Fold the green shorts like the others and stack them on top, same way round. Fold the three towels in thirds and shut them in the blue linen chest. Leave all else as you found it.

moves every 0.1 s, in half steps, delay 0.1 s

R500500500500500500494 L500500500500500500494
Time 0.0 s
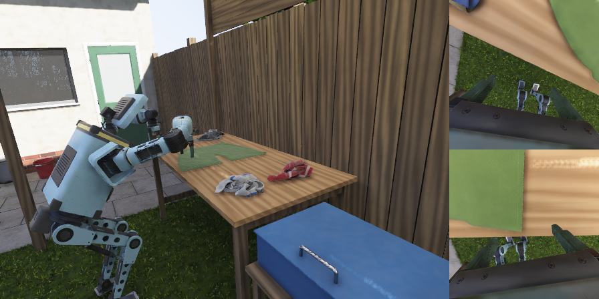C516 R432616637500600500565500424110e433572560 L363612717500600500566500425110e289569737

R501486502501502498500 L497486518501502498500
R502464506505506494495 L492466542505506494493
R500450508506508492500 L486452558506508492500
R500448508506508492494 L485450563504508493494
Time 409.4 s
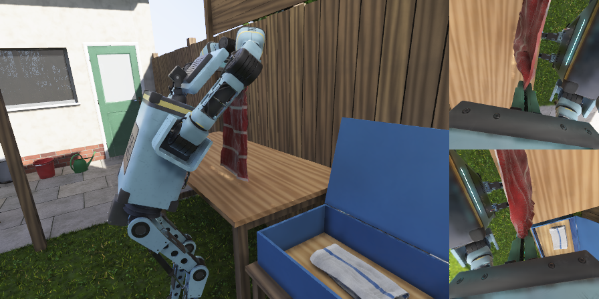C516 R518515544484598493592518535004e514493478 L496515602484598493408482465003e448493648

R501500496 L499500504
R501500496 L497500505
R503500495 L497500505
R503500495 L497498505
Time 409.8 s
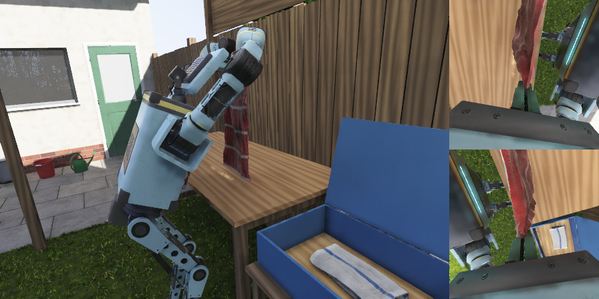C516 R519515543484598494592518535004e514493477 L496515603484598493408482465003e448493648

R503500495 L497498505
R501500496 L497500505
R500500500 L500500500
L501500498
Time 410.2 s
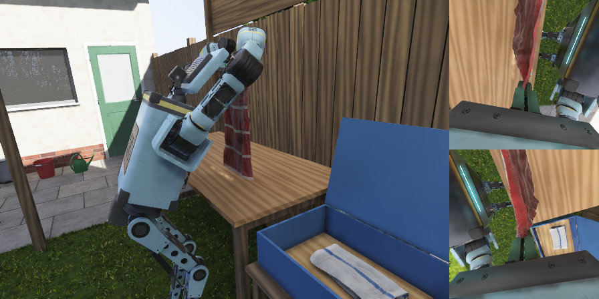C516 R519515542483598494592518535004e514493476 L495515603484598493408482465003e448493649

R500500500
hold
hold
hold
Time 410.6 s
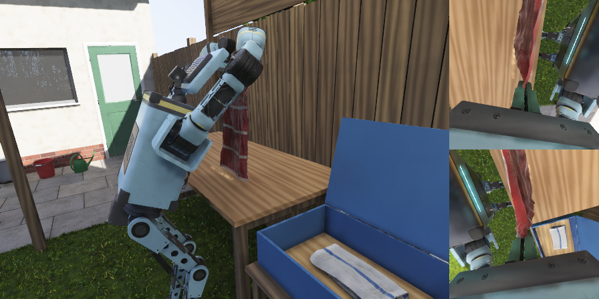C516 R519515543483598494592518535004e514493477 L496515603484598493408482465003e448493649

hold
hold
hold
hold
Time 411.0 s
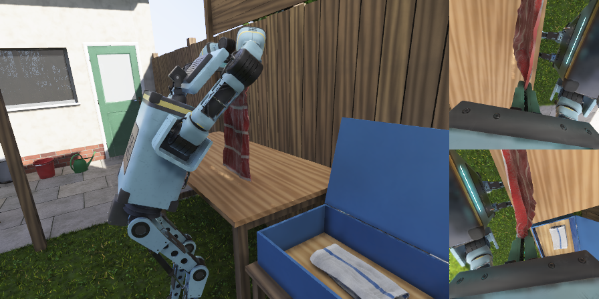C516 R519515543483598494592518535004e514493477 L496515603484598493408482465003e448493649

hold
hold
hold
hold
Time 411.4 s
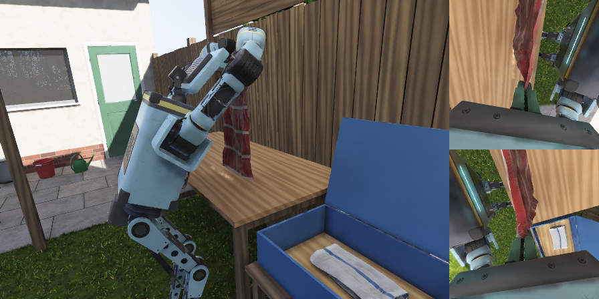C516 R519515543484598494592518535004e514493477 L496515603484598493408482465003e448493649

hold
hold
B498499501
B490497503
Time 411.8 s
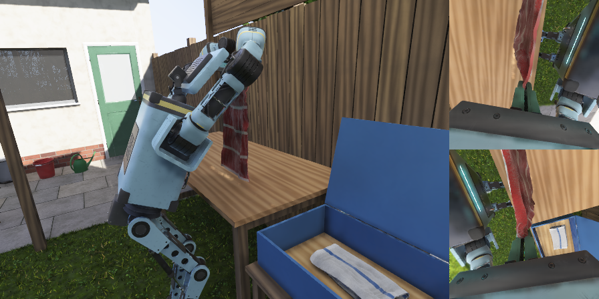C516 R519515543483598494592518535004e514493477 L496515603484598493408482465003e448493649

B477493507
B465489511
L489494493501500498500 B455485514
B448483516
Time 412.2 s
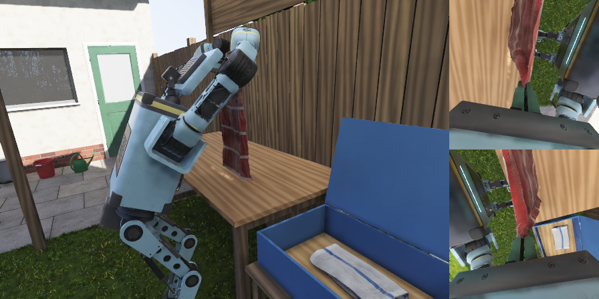C516 R510515538483598493591518538004e508493473 L485515598484598493409482462003e439493643

B443481518
B441481519
L498500501 B442481519
R498498499 B447482517
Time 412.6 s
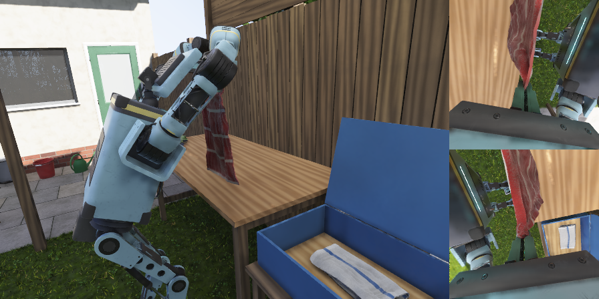C516 R489515525484598492589518542004e492493461 L461515584485599492411483457003e413493627

B453484515
B462488512
B472491509
B484495505
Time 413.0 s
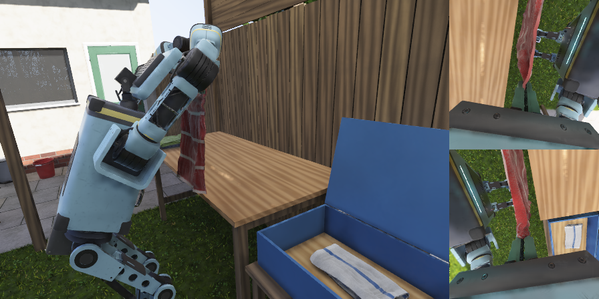C516 R473515514485598492587517546004e478493450 L443515571485599492413483454003e392493613

hold
hold
B500500500
L500500500
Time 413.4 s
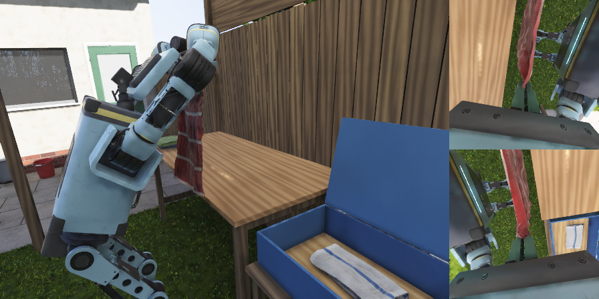C516 R472515514484598491587518547004e476493448 L441515571485599491413483453003e388493610

hold
hold
hold
hold
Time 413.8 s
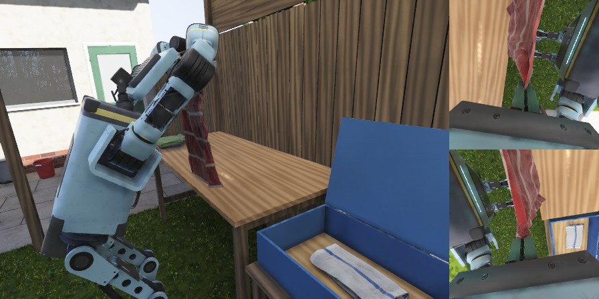C516 R471515513485598492587518547004e476493448 L441515570485599492413483453003e387493610

R500500500
hold
hold
hold
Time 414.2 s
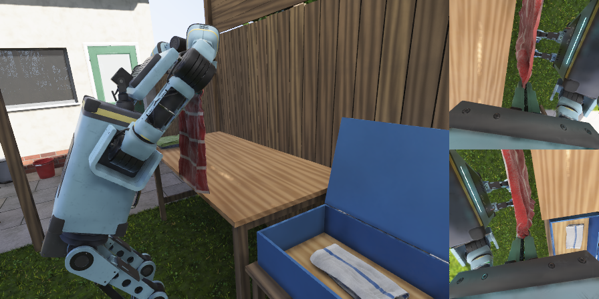C516 R471515514484598492587518547004e476493448 L441515570485599492413483453003e387493610

hold
hold
R492500494499500502500 L493500496499500502500
R484502490497500505500 L483502493497500505500
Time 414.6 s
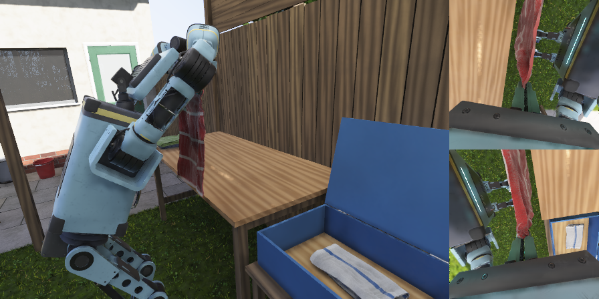C516 R471515514484598491587518547004e476493448 L441515570485598491413483453003e387493610

R483506491497500505500 L481504491498500507500
R485508492497500505500 L485506492498500507500
R489510493495498506500 L488508493495500506500
R492512494495498506500 L490510495495500506500
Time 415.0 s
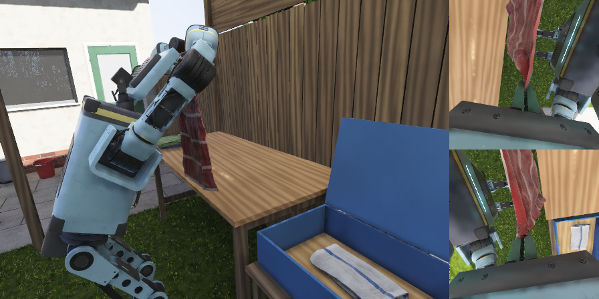C516 R468516512480598490586522546004e476493446 L437516568480598490414478454003e387493610

R493518496 L493516498e506514513
R495524497499500502500e517520495 L496524499499498502500e507520517
R497532497e529532498 L498532499
R499542498e530536497 L498542499499500502500
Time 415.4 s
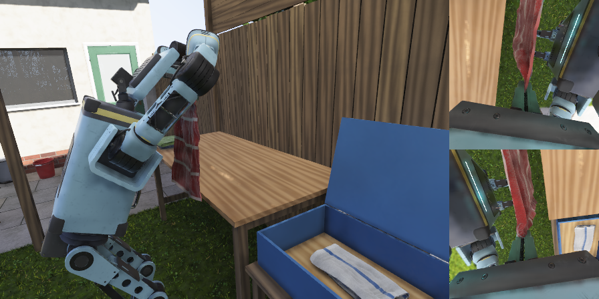C516 R466520511478597488585525546004e478496445 L436520568478597488415475454003e388496613

R499548498501500502500 L498548499
R499554498 L498554501
R500562500500500500500 L500560500
R502570501499500498500 L502570501501500498500e498522521
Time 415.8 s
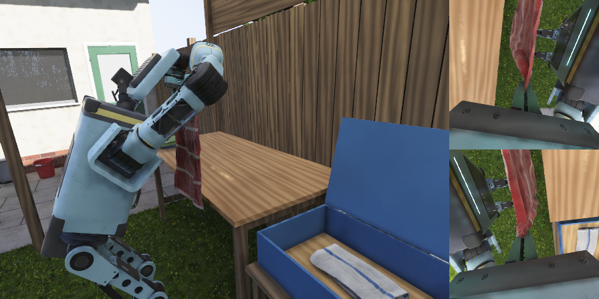C516 R466532510477597488585526546004e484503444 L435532567477597487415474454003e388501617

R505578503501500496500 L505578503503500495500e498522520
R507580502503500495500 L506580505503500495500e500526521
R510574505505500494500 L510574505503498495500e503526518
R515566508504500493500 L515566508504498493500e504522513
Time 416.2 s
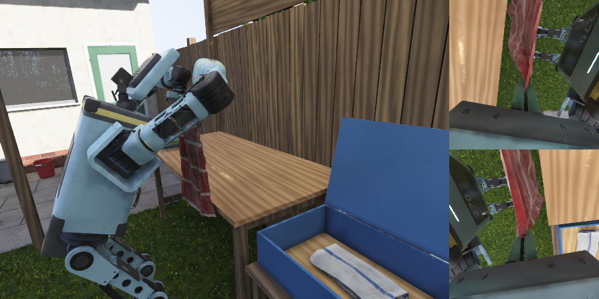C516 R467549511480597489586522546004e488509441 L436549568480597489414478454003e388506622

R522562510503500491500 L522562512505500490500e505520511
R527558515505500490500 L527558515505500490500
R532556517505498490500e509516502 L530556518505500490500
R535556519505498490500 L533556519505500490500
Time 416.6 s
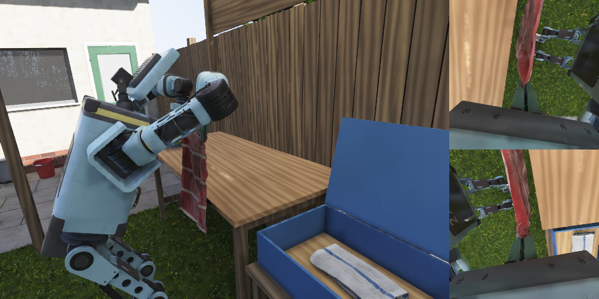C516 R472563514487599493587515547004e491514441 L441563570487599493413485453003e389511624

R537554520507500488500 L537554520505500488500
R540552521507500488500 L542552521507500488500
R547552524507500488500 L545552524507500488500e513516502
R552552526507500488500 L550550527507498488500e516516499
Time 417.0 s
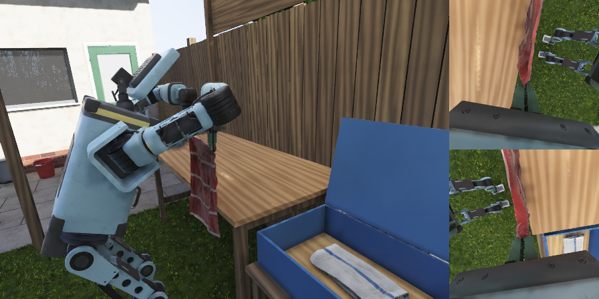C516 R481575519495600497588506548004e493519443 L450575575495600497412494453003e393516626

R552550528507500488500 L555548529507498488500e517520501
R550546527507500488500 L550546527507500488500e517522501
R532526517 L532528517e507512502
hold
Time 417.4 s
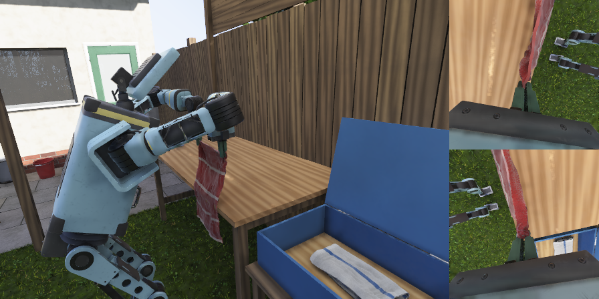C516 R491586524503600502588496548004e495524446 L460586581503600502412504452003e397521626

R500498500
hold
hold
R525522513503500495500 L525520513502500493500
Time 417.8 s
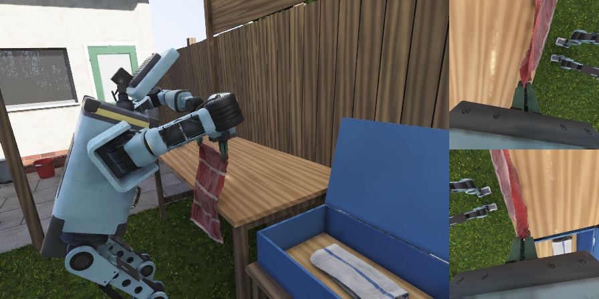C516 R492586524504600502588496548004e496525446 L461586581504600502412504452003e397521626

R547542525505500490500 L547540525505500488500
R557550529507500488500e507520517 L557550529505500490500
R557546529507500488500e505516517 L557548529505500490500
R555546529505500490500 L555546529505500490500
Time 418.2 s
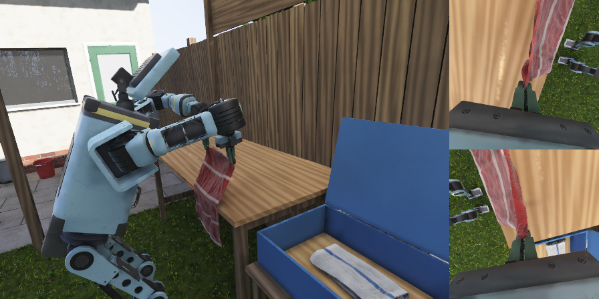C516 R502594530510599506587488548004e497528449 L471594586510599505413511453003e400525625

R555548529505500490500 L555546529505498490500
R557544531505500490500 L557546531505500490500e524526491
R559544530505500490500 L557546531505500490500e526524490
R557544531505500490500e500518515 L557544531505500488500e526528488
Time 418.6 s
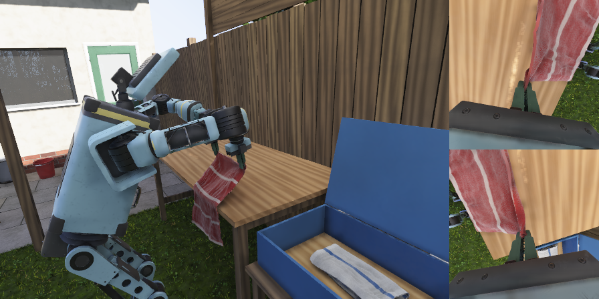C516 R512603536516598509586482547004e498534454 L481604592516598509414518453003e406532623

R557542531505500490500e500524529 L557544531505500488500e526530488
R557540531505500488500 L555540529503500491500
R555544529505500490500 L555544529503498491500
R557538531507500489500 L557538531505498488500
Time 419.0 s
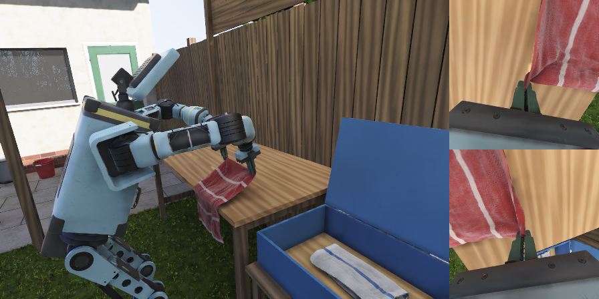C516 R526615543524596513584473546004e499541461 L495615600523596512415526454003e412539620

R557540531505502490500 L557542529507500489500
R557540531505502488500 L557540531507500489500
R557538531507500488500e493530538 L557540531505500488500e529536470
R557536529507500488500e490532536 L557538531505500488500
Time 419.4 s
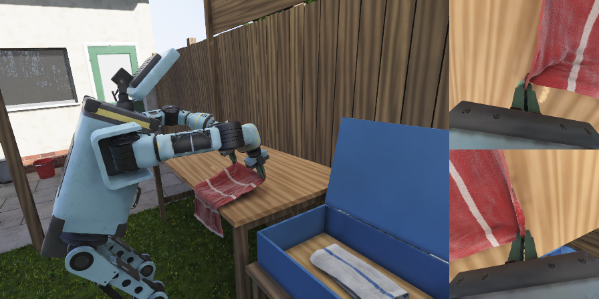C516 R539624550531594516583465545004e498549469 L508623607531594517418535455003e418547615

R554534528507500488500e489534539 L554534528505500488500
R547532525505500490500 L547530525505500490500
R542522523505500490500 L542524523505500490500
R535522519504500493500 L535522519504498493500
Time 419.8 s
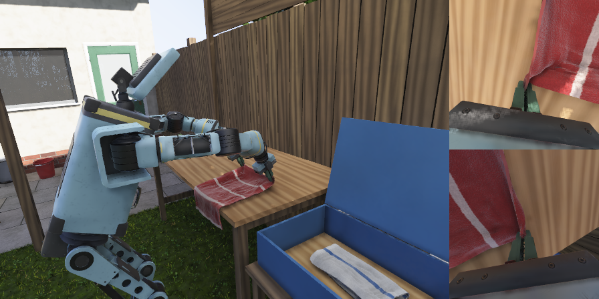C516 R550631556537591520580457543004e496556478 L519631613537591520420542457003e424556608

R530520516503500495500 L530520516503498495500
R527516513503500495500 L527516515503500495500
R525514513 L525514513
R520510513501500496500 L520512511501500496500
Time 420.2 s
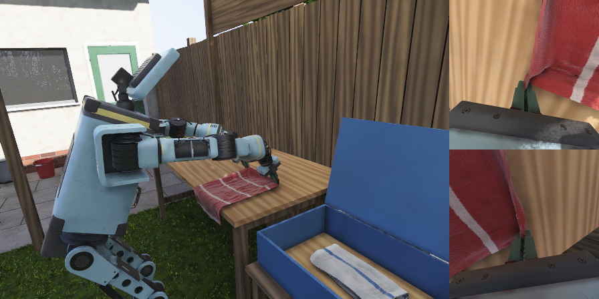C516 R556635559541589522578454542004e492563485 L525635616541589522422546458003e429563600

R515508508501500496500 L515510508
R507504504 L509504503501500498500
R504500501501500498500
L501500502502500499500
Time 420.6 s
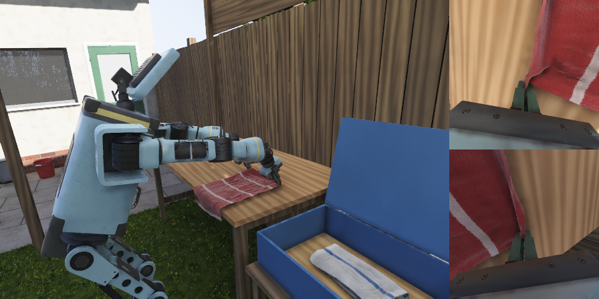C516 R559636561542588523577452542004e488567491 L528636618542588522423548458003e431568593

hold
L500500500
hold
R502500499
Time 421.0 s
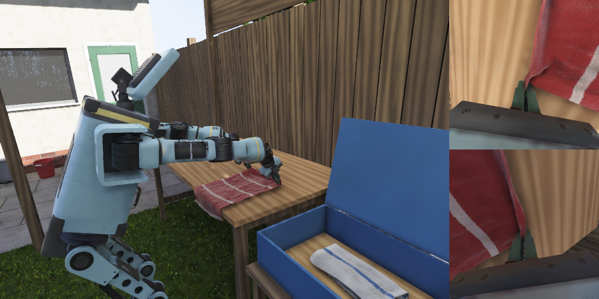C516 R559636561543588523577452542004e489567491 L528636618542588523423548458003e431568593

hold
hold
hold
hold
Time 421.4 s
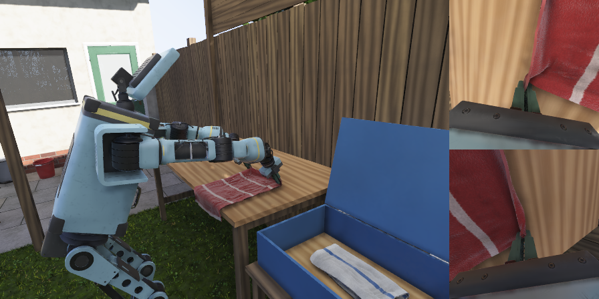C516 R559636561543588523577452542004e489567491 L528636618542588523423548458003e431568593

hold
hold
hold
hold
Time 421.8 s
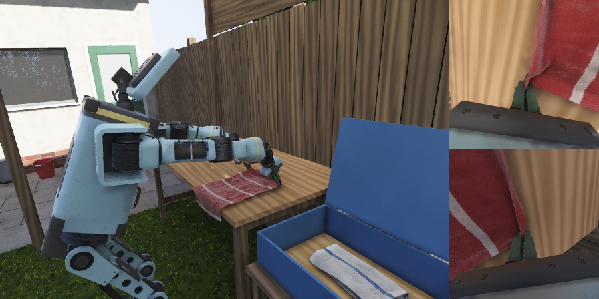C516 R559636561543588523577452542004e489567491 L528636618542588523423548458003e431568593

hold
R502500499
hold
R500500500500502500510 L500500500500500500510
R500500500500502500505 L500500500500500500506
R500500500500500500513 L500500500500500500505
R500500500
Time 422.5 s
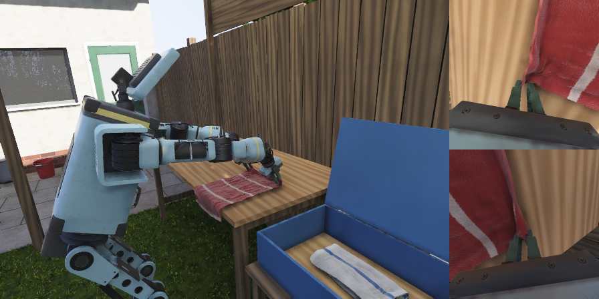C516 R559636561543588523577452542012e488567491 L528636618542588523423548458013e431568593

R502500499502500499515 L501498502501500498508
R502498499
R502494499500500500504 L501494502500500500504
R502488499 L501488502
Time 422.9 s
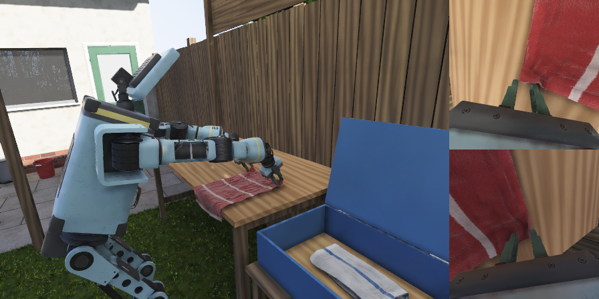C516 R559636561543587523577451541026e489567490 L528636618543587523424549458026e431567594

R502480499500500500504 L502480501500500500504
R504470499 L502470501
R502462499499500502500 L498462501
R493458496497500505500 L491456497497500505500
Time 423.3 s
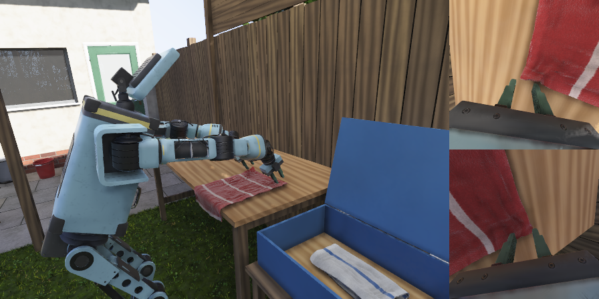C516 R560632560543587523577451541034e490564489 L529632618543587523423549458034e431565596

R481452493496500507504 L483452493495500510504
R473444485495500510500e519450471 L475444485495500512500e488448529
R471446486495500510500e515450473 L471448481495500510500e484450530
R483470491 L483470491e488470516
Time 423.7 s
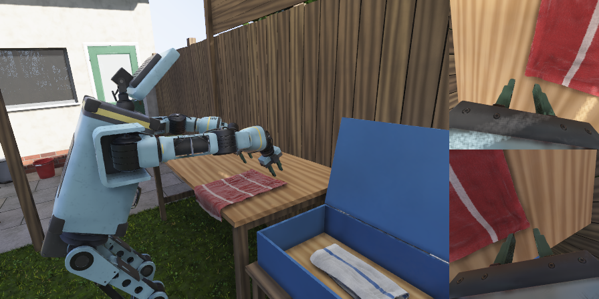C516 R557621559538590521579457543038e493556485 L525621616538590521421543457038e429556602

R495492497 L495492497e497492505
R500504500
hold
hold
